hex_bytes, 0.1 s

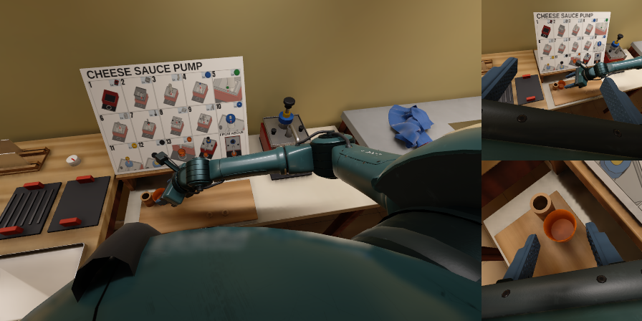R -230 571 323, -63 75 19, 27 -1 96, 62. L -378 111 37, 20 40 89, 97 6 -24, 110. Base. Head -25 52. Camera 643, 0 79 62, 100 0 0

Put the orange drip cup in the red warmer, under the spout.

8037E985C8027FF7F9670800800800800800800000800800800800800
